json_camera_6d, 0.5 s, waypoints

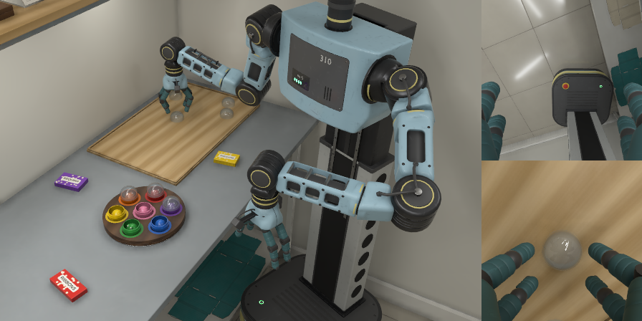R -229 -192 1923, -2 80 59, -98 11 -18, 49, tips 19 -33 131, 19 33 131, -19 32 131, -19 -32 131. L 51 197 1276, -2 80 59, -64 -47 61, 112, tips 19 66 131, 19 -66 131, -19 -66 131, -19 66 131. Base. Camera 1051, 2 -80 -59
{"right": {"position": [-0.229, -0.192, 1.923], "rotation": [0.211, 0.583, -0.785, -0.977, 0.113, -0.179], "gripper": 0.049, "thumb": [0.019, -0.033, 0.131], "index": [0.019, 0.033, 0.131], "middle": [-0.019, 0.032, 0.131], "ring": [-0.019, -0.032, 0.131]}, "left": {"position": [0.051, 0.197, 1.276], "rotation": [-0.771, 0.369, -0.520, -0.637, -0.466, 0.614], "gripper": 0.112, "thumb": [0.019, 0.066, 0.131], "index": [0.019, -0.066, 0.131], "middle": [-0.019, -0.066, 0.131], "ring": [-0.019, 0.066, 0.131]}, "base": [0.000, 0.000, 0.000]}

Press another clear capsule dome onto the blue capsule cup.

{"right": {"position": [-0.230, -0.170, 1.940], "rotation": [0.211, 0.584, -0.784, -0.977, 0.112, -0.180], "gripper": 0.050, "thumb": [0.019, -0.033, 0.131], "index": [0.019, 0.033, 0.131], "middle": [-0.019, 0.032, 0.131], "ring": [-0.019, -0.033, 0.131]}, "left": {"position": [0.051, 0.197, 1.276], "rotation": [-0.771, 0.369, -0.520, -0.637, -0.467, 0.613], "gripper": 0.112, "thumb": [0.019, 0.066, 0.131], "index": [0.019, -0.066, 0.131], "middle": [-0.019, -0.066, 0.131], "ring": [-0.019, 0.066, 0.131]}, "base": [0.000, 0.000, 0.000]}
